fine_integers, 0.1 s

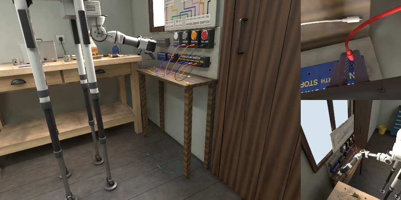R 817 272 859, 64 -2 -77, 5 100 1, 11. Base. Camera -113 -1271 1061, 46 82 -33, 86 -50 -5
81741,27154,85940,637,24520,-112,1071,0,0,0

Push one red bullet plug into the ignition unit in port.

83152,26525,86430,732,24402,-205,0,-7,-2,-4
